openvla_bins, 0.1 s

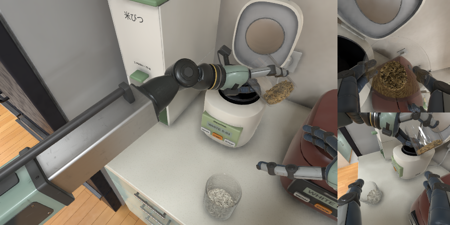R 254 77 450, -44 -17 88, 84 -41 35, 126, tips 0 -75 146, 12 74 147, -12 74 147. L 253 -85 558, 92 -2 38, 37 -18 -91, 77, tips 0 50 145, 12 -45 147, -12 -44 147. Camera 637, -6 -67 -74

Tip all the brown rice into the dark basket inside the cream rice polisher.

128 128 128 128 128 128 255 128 128 128 128 128 128 128 128 128 134 126 131 115 132 118 126 128 128 128 128 128 128 128 128 128
